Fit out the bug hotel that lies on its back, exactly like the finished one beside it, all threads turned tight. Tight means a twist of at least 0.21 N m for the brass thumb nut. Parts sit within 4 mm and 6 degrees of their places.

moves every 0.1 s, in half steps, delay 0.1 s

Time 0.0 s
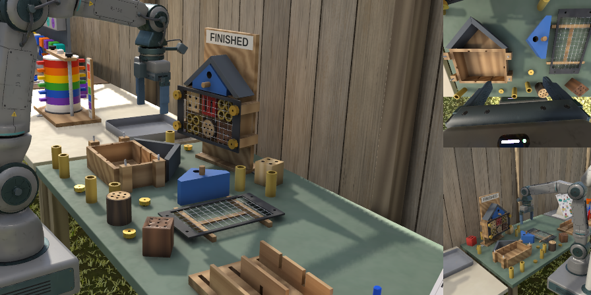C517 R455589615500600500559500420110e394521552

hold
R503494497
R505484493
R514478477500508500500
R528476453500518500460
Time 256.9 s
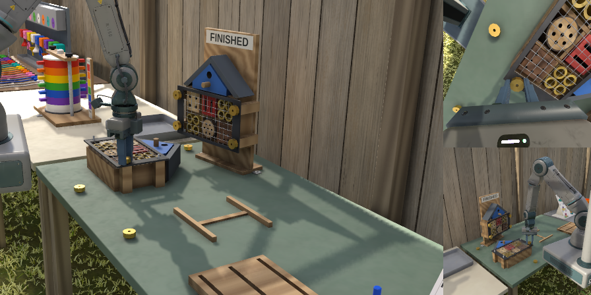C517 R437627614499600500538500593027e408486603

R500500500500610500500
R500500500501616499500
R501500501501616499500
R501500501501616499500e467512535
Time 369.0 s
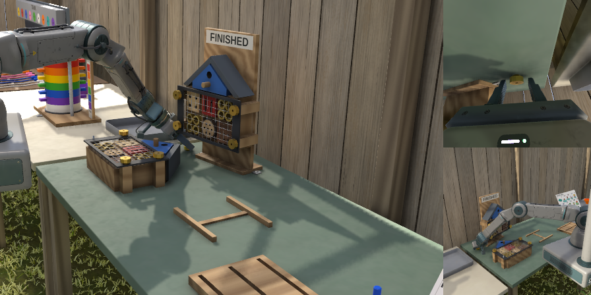C517 R476646713567571523468499595047e410549636

hold
hold
R500500500500500500473
hold
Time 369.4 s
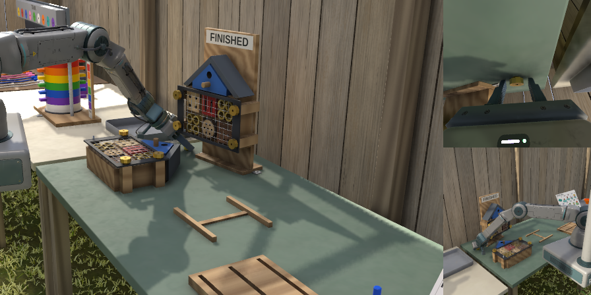C517 R476646713567571523468499595047e410550636

hold
hold
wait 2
R499488499
R499472499
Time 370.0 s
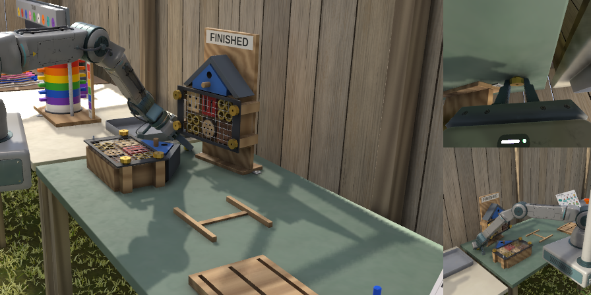C517 R476646713567571523468499595028e410550636

R500448500
R501426499
R501406499
R499392499
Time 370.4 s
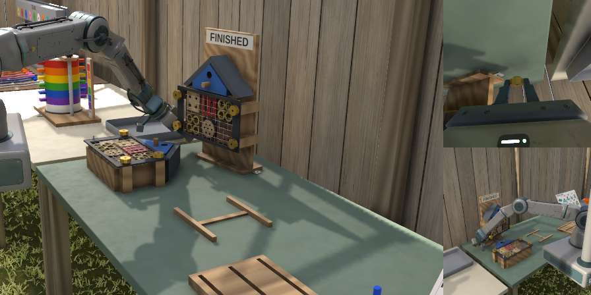C517 R476636713567570523468499595028e411541635

R497388497
R496388496
R496390490
R494390487
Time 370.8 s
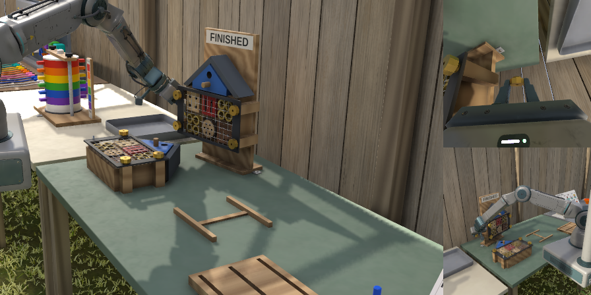C517 R476613712567570524468499595028e411523630

R491390478500498500500
R487392471500494500500
R485398460499492501500
R483404451499492501500e479414441
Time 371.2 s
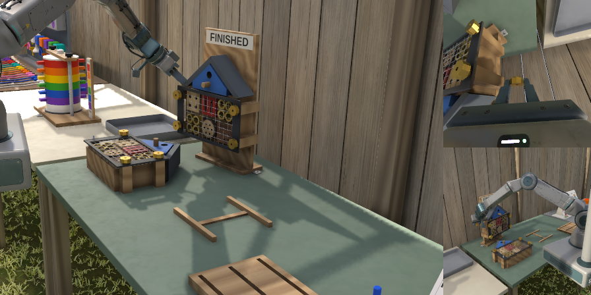C517 R473589708567570525465499594028e409505621

R483414437500492500500
R483424424500490500500
R485438411500486500500
R488452403499484501500
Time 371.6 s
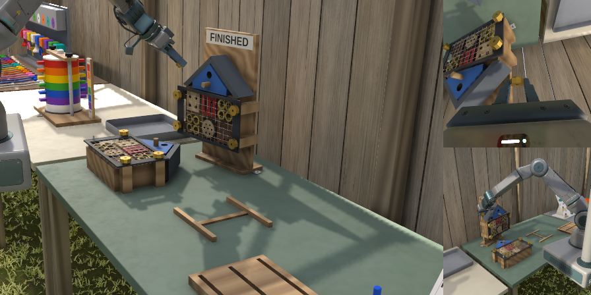C517 R470571695565570530459499591028e404486606

R491468398499484501500
R494478395500484500500
R501490391500484500500
R505500393500484500500
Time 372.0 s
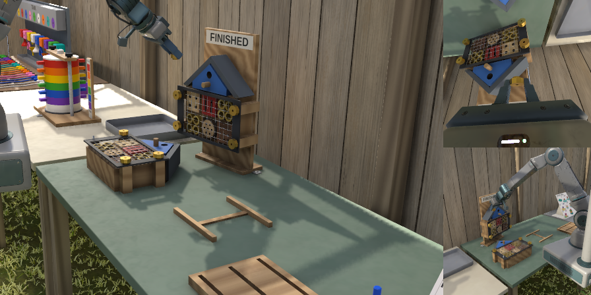C517 R467563673561570537448500585028e398471588

R509510403499486501500
R511518414499486501500e503486446
R512524424500488500500e526494439
R515530427500490500500e539500438
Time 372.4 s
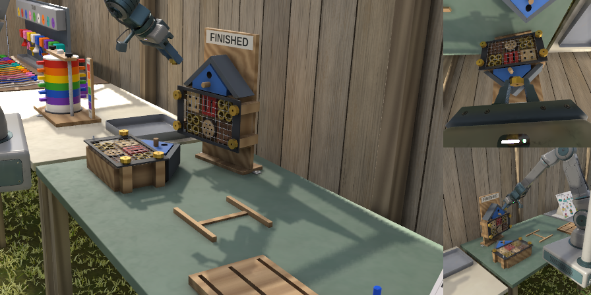C517 R469564653556570544439500579028e394466575

R513532434500488500500e544506439
R517542436500488500500e556514433
R522558432500488500500e575530424
R525572435500488500500e591544418
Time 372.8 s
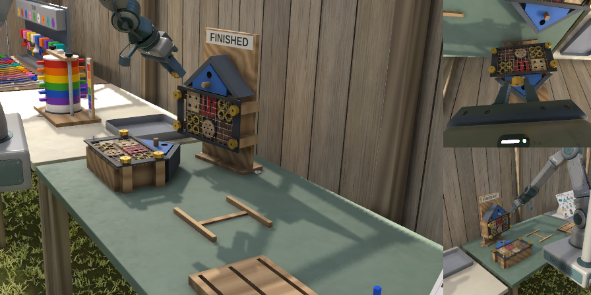C517 R472571638552571548433500574028e403467562

R526584442500490500500
R521594451500492500500
R517602463500494500500
R516608470500496500500
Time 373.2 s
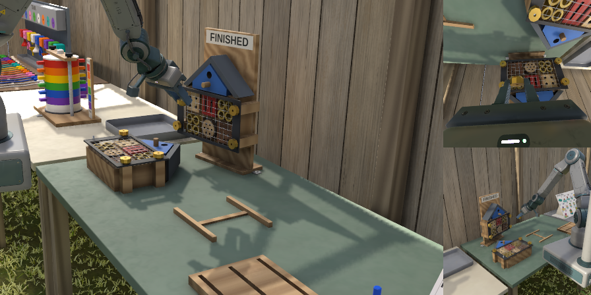C517 R476589626548571552427500568028e423479546

R514610477500496500500
R509610483e574596484
R506610489
R503608494
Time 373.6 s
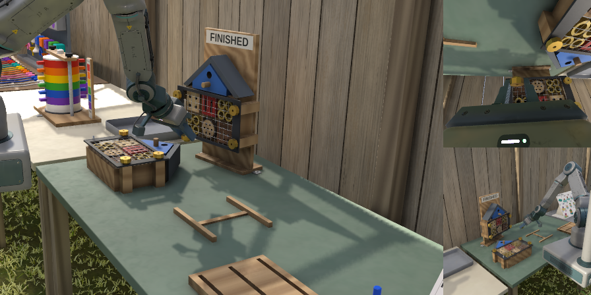C517 R480612620547570553425499566028e441499539

R503604494
R500592494
R499574499
R500554500
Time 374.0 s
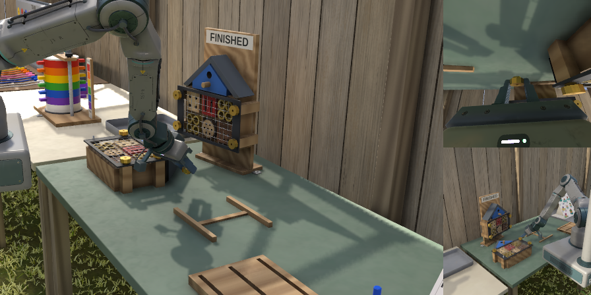C517 R480634619547570553425499566028e452521538

R499536499
R499520499
R500508500
hold
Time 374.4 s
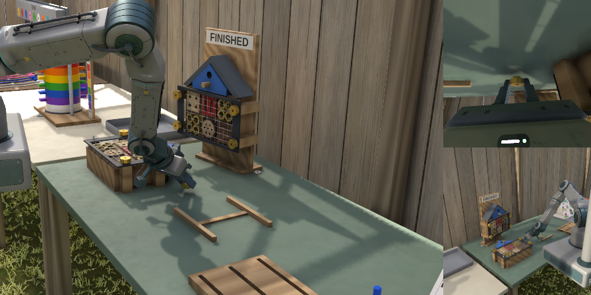C517 R480643619547570553425499567028e455530537

hold
hold
R500502500e500496506
R500506500
R500508500
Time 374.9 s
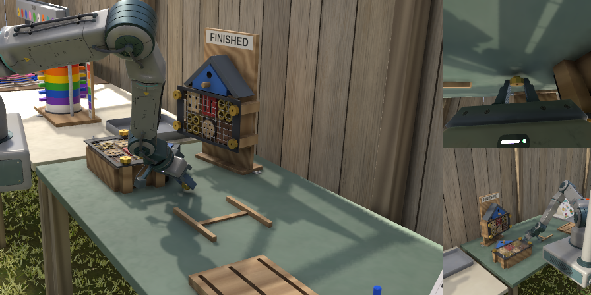C517 R480644619547570553425499567028e455530538

R499508499
R499508499
R500510500
R500510500
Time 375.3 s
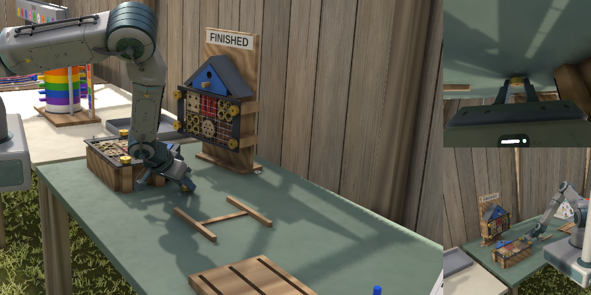C517 R480645619547570553425499567028e455532538

R500500500
hold
hold
hold
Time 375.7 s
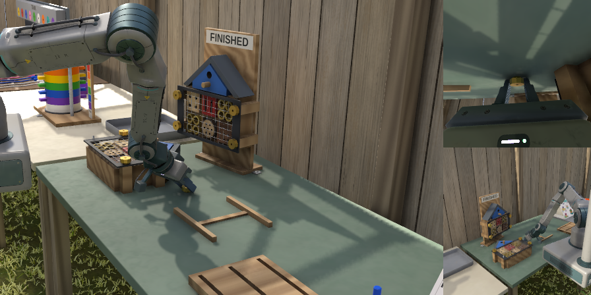C517 R480646619547570553425499567028e455532538

hold
hold
R500500500500500500512
hold
R500498500
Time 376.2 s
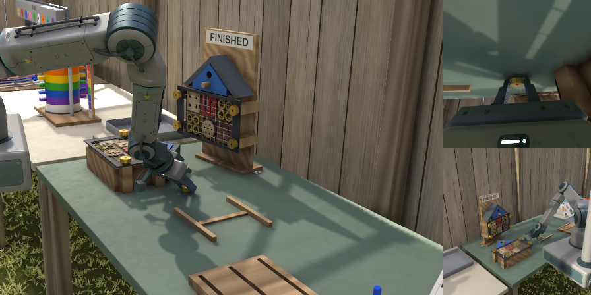C517 R480646619547570553425499567040e455532538

R500490500
R499476499
R500458500
R500444500499498501500
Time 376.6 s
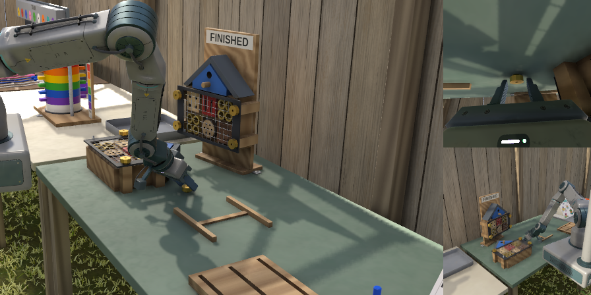C517 R480643619547570553425499567040e455530538

R499452501496494504500
R499472501490490509506
R499490501482484513500
R499498501478478514500
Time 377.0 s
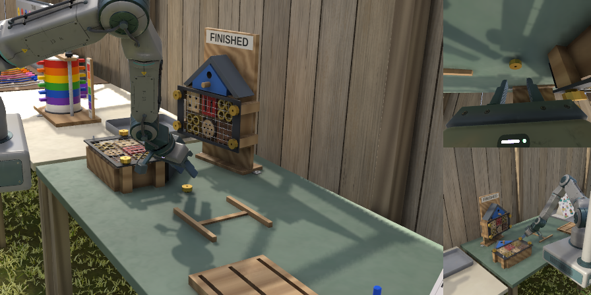C517 R480634619542574552423499564046e451518540

R497500503477476516500
R497502500475476517500
R497502500474476516500
R499502499472476514500
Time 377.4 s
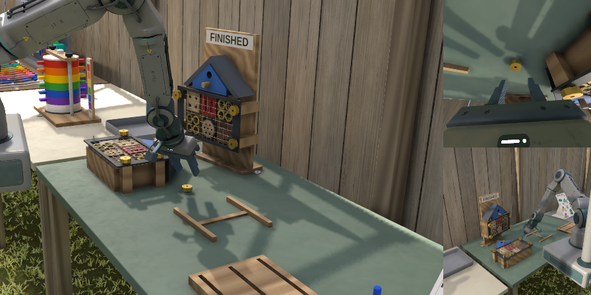C517 R479634619525586544413499550046e447508553

R499504499473476511500
R499504499471476510500
R500504497470476508500
R500504497470476508500
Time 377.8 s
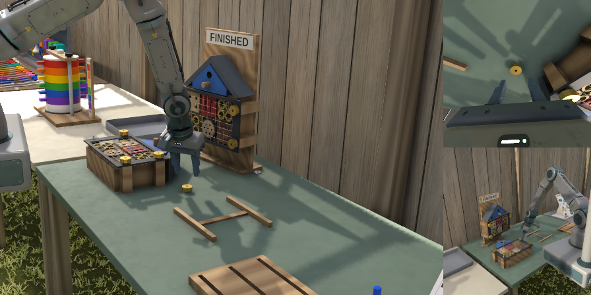C517 R479635619510595529406500533046e442503571

R500506497471478507500e481508568
R500506497473480506500
R502506496477482505500
R500508497483486502500
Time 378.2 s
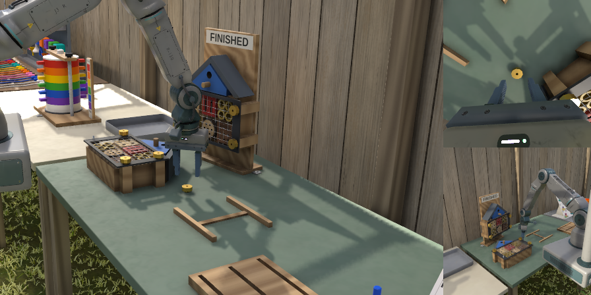C517 R479636619501600510401500517046e438504587

R500510497489492499500
R499512499493496501500
hold
hold
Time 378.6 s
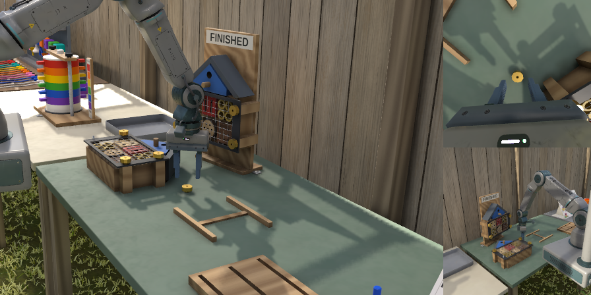C517 R479638618500600500400500510046e437507593

R500500500
hold
hold
hold
R499508499499498499500
